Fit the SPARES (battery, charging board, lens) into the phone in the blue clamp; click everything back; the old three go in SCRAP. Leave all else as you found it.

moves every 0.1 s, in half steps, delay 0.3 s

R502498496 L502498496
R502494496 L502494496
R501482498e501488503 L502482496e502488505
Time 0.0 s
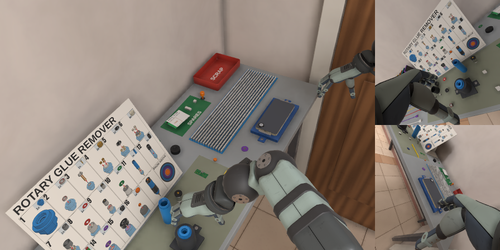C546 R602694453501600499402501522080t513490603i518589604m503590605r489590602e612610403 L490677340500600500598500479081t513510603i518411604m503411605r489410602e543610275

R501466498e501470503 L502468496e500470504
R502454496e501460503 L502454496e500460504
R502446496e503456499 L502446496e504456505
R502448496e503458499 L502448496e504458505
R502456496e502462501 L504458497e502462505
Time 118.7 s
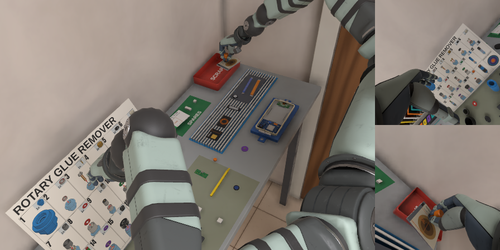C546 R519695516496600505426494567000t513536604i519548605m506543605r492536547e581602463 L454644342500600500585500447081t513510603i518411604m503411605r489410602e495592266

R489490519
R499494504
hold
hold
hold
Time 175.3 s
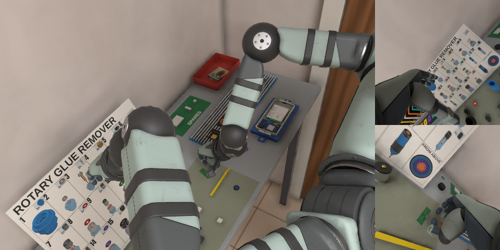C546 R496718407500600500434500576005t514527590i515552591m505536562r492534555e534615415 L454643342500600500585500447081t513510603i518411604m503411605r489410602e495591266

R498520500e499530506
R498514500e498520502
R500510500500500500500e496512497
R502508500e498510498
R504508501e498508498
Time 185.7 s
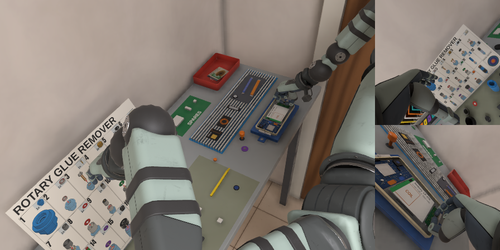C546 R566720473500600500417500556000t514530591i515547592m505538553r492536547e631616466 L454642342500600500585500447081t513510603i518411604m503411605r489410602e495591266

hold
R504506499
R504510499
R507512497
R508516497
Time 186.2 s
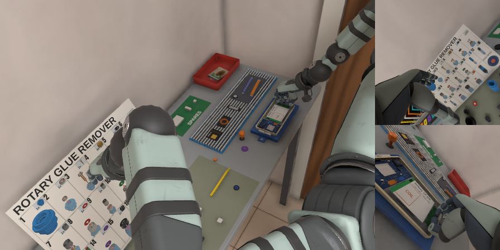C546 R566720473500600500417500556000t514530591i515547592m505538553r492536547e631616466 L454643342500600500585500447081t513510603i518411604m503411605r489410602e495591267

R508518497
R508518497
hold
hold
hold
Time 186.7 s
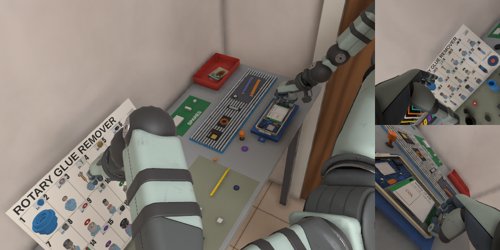C546 R566721474499600500417499556000t514529590i516547591m505538553r492536547e632618465 L454642342500600500585500447081t513510603i518411604m503411605r489410602e494591267

R507510497e507510497
R505502497t501508497i501493497m500500499e502500498
R505498497t500503499i500498499m500500499
Rt500499500i500500499m500500501
R503498496i500501499m500500501
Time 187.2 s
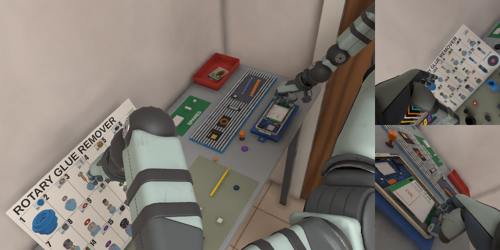C546 R566721474499600500417499556000t514529590i516547591m505538553r492536547e632618465 L454643342500600500585500447081t513510603i518411604m503411605r489410602e494591267

R503496496t500498500i500501500
R503494496t500498500i500502500
R502492498t500498500i500502500
R502488498i500503500m500500501r500500501
R500482498i499503500m500499504r500499504
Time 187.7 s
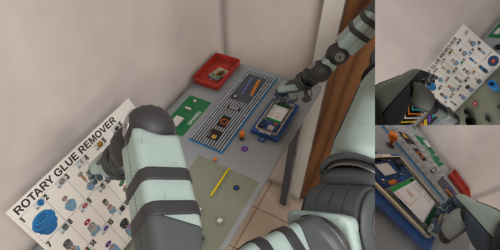C546 R566720473500600499417500555002t514528590i515548591m505538554r492536547e631617465 L454642342500600500585500447081t513510603i518411604m503411605r489410602e495591266

R498472498m500499506
R500466498i499502501m500499506r500499505
R502462498m500500505r500499504
R502462498m500500502r500499504
R502474498m500500502
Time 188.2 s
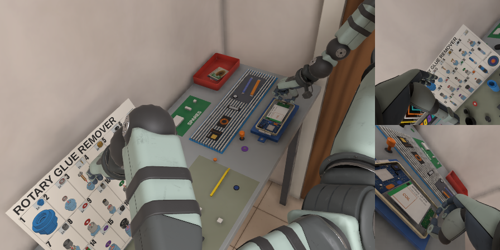C546 R566715473500600500417500556005t514527590i515552591m505536558r492535551e629611466 L454642342500600500585500447081t513510603i518411604m503411605r489410602e495591266

hold
hold
Rt500500501
hold
hold
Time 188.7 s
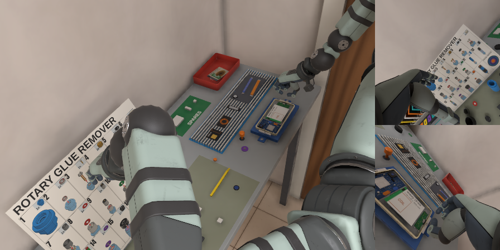C546 R566709473500600500417500556005t514526590i515553592m505536562r492534555e626602464 L454643342500600500585500447081t513510603i518411604m503411605r489410602e495591266

R493500507t500499500
R485500518
R477502531500502500500
R468504542e493524509
R460504551
R455504560502502502500
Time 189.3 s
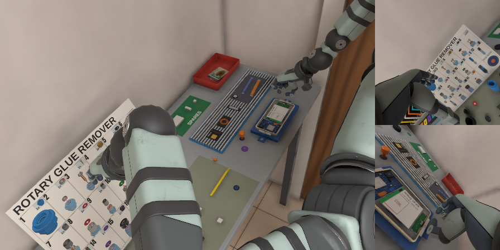C546 R565710475500600500417501556006t514526591i515553592m505536562r492534555e625603465 L454642342500600500585500447081t513510603i518411604m503411605r489410602e495591266

R454506564
R455506562500502500500
R458506553
R468506540
R480508527502502500500
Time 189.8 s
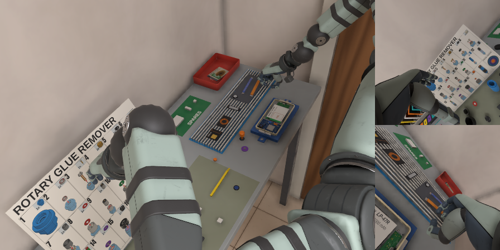C546 R554712490500600500418500557006t514525591i515553592m505536562r492534555e618608468 L454642342500600500585500447081t513510603i518411604m503411605r489410602e495591266

R490512515
R495510505
R500506500
hold
hold
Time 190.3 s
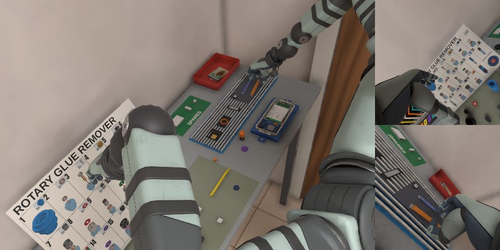C546 R545715501500600500419500558006t514525591i515553592m505536562r492534555e606610469 L454642342500600500585500447081t513510603i518411604m503411605r489410602e495591266

R500498498
hold
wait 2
R500510498500492502500
R498520500500484502500
R498522500500482500500
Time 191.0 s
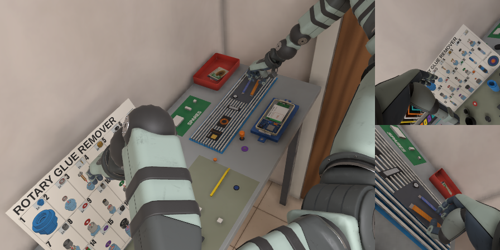C546 R545716501500600500419500558006t514525591i515553592m505536562r492534555e605611469 L454642342500600500585500447081t513510603i518411604m503411605r489410602e495591266

R498518500500482500500
R500514498500488500500
R502508498
R500506498
R502506498
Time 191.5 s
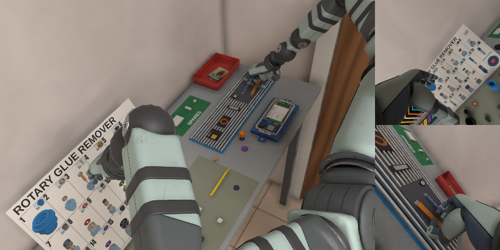C546 R544721501500600500411500546006t514525591i515553592m505536562r492534555e602615470 L454643342500600500585500447081t513510603i518411604m503411605r489410602e495591266

hold
R500500498
hold
hold
Rt500502500i500498500
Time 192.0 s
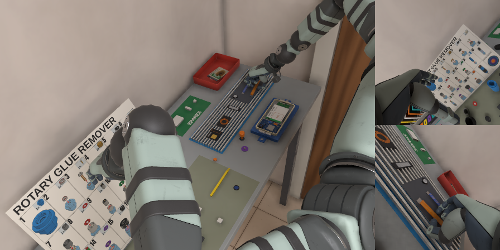C546 R544722501500600500411500546006t514525591i515553592m505536562r492534555e601617470 L454642342500600500585500447081t513510603i518411604m503411605r489410602e495591266

Rt501505500i501495500
hold
Ri501495500
Rt500498500i500499500
Rt500500498i500497498m500500499r500500499
Rt500502498m500500497r500500497
hold
Rt501504499i501497499m500500497
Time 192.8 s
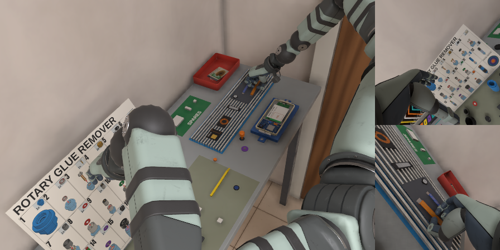C546 R544722501500600500411500546001t515529591i516549592m505536562r492534555e601617470 L454642342500600500585500447081t513510603i518411604m503411605r489410602e495591266

Rm500500497r500500498
Rr500500498
Rt500503499i500497499m500500497r500500498
R502498498r500500498
R502496498m500500498r500501498
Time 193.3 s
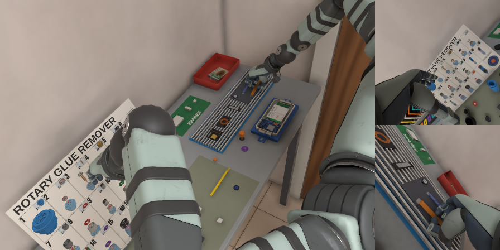C546 R544722501500600500411500546000t515529590i516547591m505536558r492534552e601617470 L454642342500600500585500447081t513510603i518411604m503411605r489410602e495591266

R502492498
R500484498
R503474492502502500500m500501499r500501499
R509462479500504500500e529476498
R516458460500506500500
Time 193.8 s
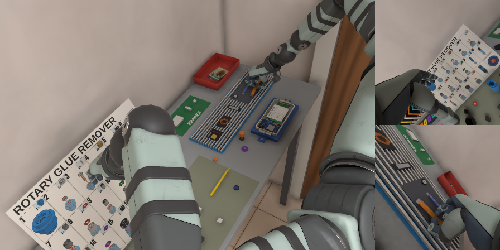C546 R544721501500600500411500546000t514529590i515547591m505536555r492535549e602616470 L454643342500600500585500447081t513510603i518411604m503411605r489410602e495591266

R528470433500506500500
R537484414500506500500
R540494407500506500500
R542498407500506498500
R540500407500506498500
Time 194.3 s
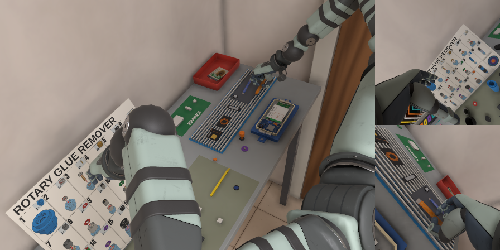C546 R549713490499600500413499550000t514529590i515547591m505537554r492536548e611609469 L454642342500600500585500447081t513510603i518411604m503411605r489410602e495591266

R537502410500506500500 L500500498
R533506426498506500500e529522496
R526512445498506500500
R517518466500506500500
R511518481500506500500
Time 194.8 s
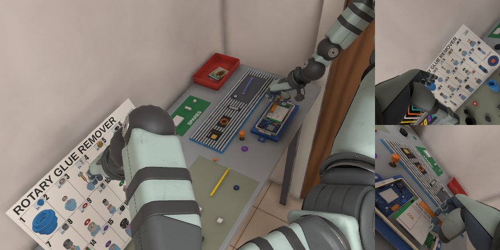C546 R558713467500600501416500554000t514529590i515547591m505537554r492536548e622609467 L454643342500600500585500447081t513510603i518411604m503411605r489410602e495591266

R505514493
R503508496
R502502498
hold
hold
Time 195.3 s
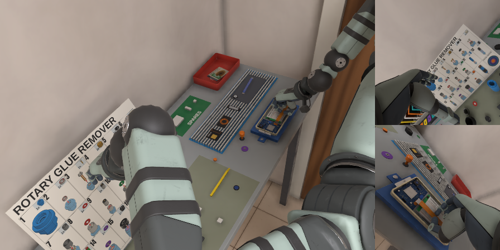C546 R562717459500600500419500558000t514529590i515547591m505537554r492536548e626616467 L454643342500600500585500447081t513510603i518411604m503411605r489410602e495591266

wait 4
R500502500
R498506502500502500500t501502500i501498499
R497506504t501501500i500498499m500500501r500500501
R499504504m500500502
R500504500i500499499r500499502
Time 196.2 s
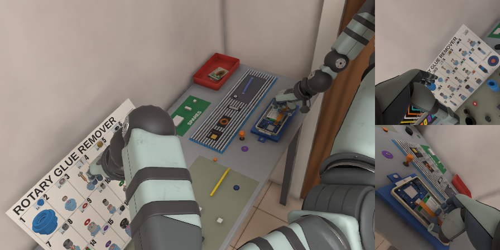C546 R562718459500600500419500558000t514529590i515547591m505537554r492536548e626617467 L454643342500600500585500447081t513510603i518411604m503411605r489410602e495591266

R502504498i500499500m500500502
R502504498m500500502r500499502
hold
R502502500
Rt501500500m500500501r500500501
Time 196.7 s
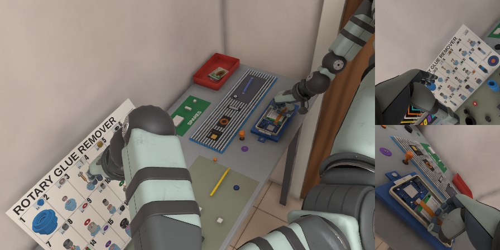C546 R561720460500600500419500559000t515529590i515547591m505537556r492535550e624618468 L454643342500600500585500447081t513510603i518411604m503411605r489410602e495591266

hold
hold
R502500498
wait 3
Rt500501500
Rt500501500
Rt500499500i500501500
hold
Rt500498500i500502500
Rt500498500
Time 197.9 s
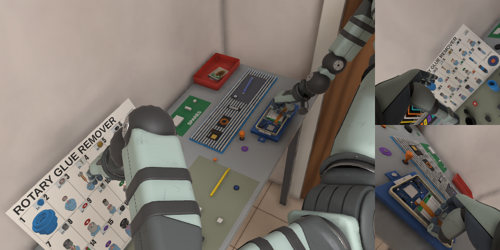C546 R561720460500600500419500559000t515529590i516547591m505537558r492535552e624618468 L454643342500600500585500447081t513510603i518411604m503411605r489410602e495591266

Rt500495500i499505500
Rt500495500i499509500m500500502r500500502
Rt500496501i499510501
Ri499506501r500499503
Ri499502501m500500503
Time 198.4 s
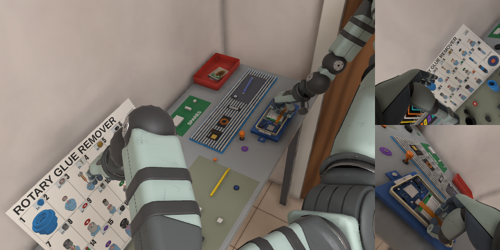C546 R561720460500600500419500559004t515526590i516548591m505537558r492535552e624618468 L454643342500600500585500447081t513510603i518411604m503411605r489410602e495591266

R502498498t499498501
R502496498i500500501
R502490500
R502486498i500499500
R500488498t500501500
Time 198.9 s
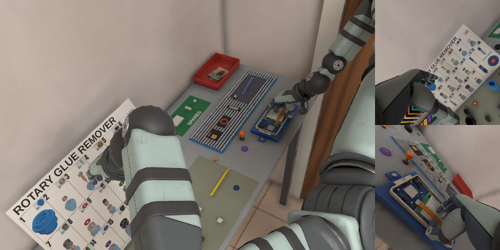C546 R561720460500600500419500559011t515523590i514557591m505537562r492534555e624618468 L454643342500600500585500447081t513510603i518411604m503411605r489410602e495591266

R500492498
hold
R502498500
Rt500501500
hold
